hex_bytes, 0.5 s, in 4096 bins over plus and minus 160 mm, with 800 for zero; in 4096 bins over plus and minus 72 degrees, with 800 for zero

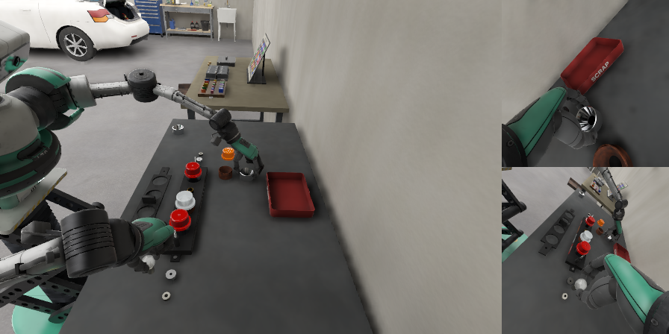R -181 454 299, 1 100 0, 14 0 99, 16, tips 16 32 124, 24 65 125, 7 61 125, -10 43 56, -22 42 51. L 13 570 758, 0 100 1, -97 0 23, 48, tips 15 -15 124, 24 -78 125, 7 -79 125, -10 -40 66, -22 -39 60. Base. Camera 596, 3 58 81, 100 -5 0

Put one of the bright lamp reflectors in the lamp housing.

800800800800800800FD87F07FF80180080080080080080080080080080080080080D80A5CF7F98007F3B138136E87B47F38667E97F38597DA8028007C280B8017D4800800800
